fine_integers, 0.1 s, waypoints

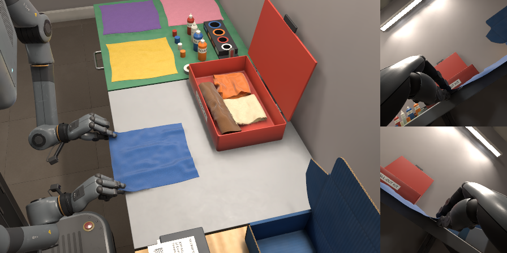R 304 -142 15, 89 0 -47, 47 1 89, 0, tips 15 38 125, 24 51 125, 6 44 64, -13 42 57. L 312 77 14, 87 -13 -47, -47 6 -88, 0, tips 15 -39 124, 24 -51 125, 6 -44 66, -13 -41 58. Base. Camera 300 -844 971, 20 67 -72, 96 -28 1
30388,-14211,1535,15455,15648,9360,0,1525,3829,12498,2377,5050,12488,560,4437,6387,-1343,4167,5730,31151,7701,1350,-14644,16937,-10217,0,1514,-3948,12440,2379,-5073,12495,560,-4372,6599,-1331,-4052,5817,0,0,0

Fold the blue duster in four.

30377,-14211,1183,15519,15692,9322,58,1849,5504,11988,2291,3811,12034,560,4508,6306,-1340,4233,5660,31151,7691,1058,-14645,16946,-10218,0,1798,-5399,11918,2285,-3943,12019,560,-4472,6399,-1326,-4124,5739,0,0,3
